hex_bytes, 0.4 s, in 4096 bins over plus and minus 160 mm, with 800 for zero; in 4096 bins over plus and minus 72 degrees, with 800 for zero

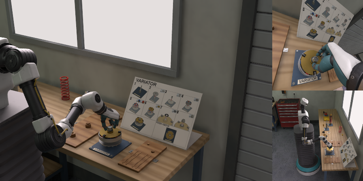R -131 911 1648, -5 99 12, 88 -1 47, 18, tips 16 23 124, 16 70 126, 6 43 71, -10 41 61, -22 40 55. Base. Camera 1028, 0 40 92, 100 0 0

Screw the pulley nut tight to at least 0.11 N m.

81C7FC8067F569D2ECCF28008008007F57FE7F380080381780180182D8137ED82A800800800
